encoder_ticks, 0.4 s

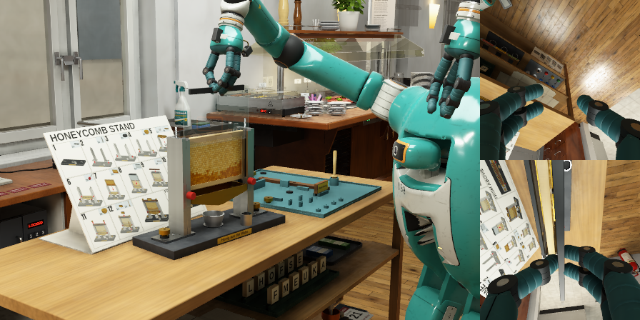R joints 118 65 -69 73 -76 96 106, 570 -225 366, 31 17 -94, -39 92 3, 1, tips 0 -8 145, 12 10 146, -12 10 146. L joints 112 97 -56 109 -63 105 110, 376 324 365, 26 -10 -96, 44 90 3, 38, tips 0 28 146, 12 -27 146, -12 -27 147. Torso joints 470. Base. Camera 1136 1139 480, -41 -89 -19, -91 42 0
3392,2790,1268,2879,1181,3136,3251,1,0,-8,145,12,10,146,-12,10,146,3327,3154,1415,3286,1334,3247,3298,38,0,28,146,12,-27,146,-12,-27,147,470,0,0,2048

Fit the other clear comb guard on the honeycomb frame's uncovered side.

3358,2808,1268,2929,1175,3102,3268,0,0,16,130,12,-11,135,-12,-10,136,3327,3154,1415,3286,1334,3247,3298,38,0,28,146,12,-27,146,-12,-27,147,470,0,0,2048
